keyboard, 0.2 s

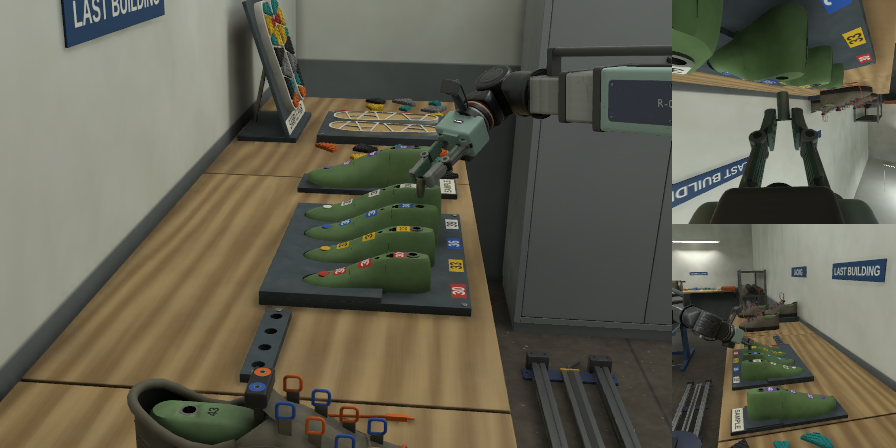R 154 387 1334, -61 50 -61, 70 0 -71, 18. Camera 517, 1 34 94, 100 -2 0

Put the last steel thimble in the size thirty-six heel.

> f7 x18
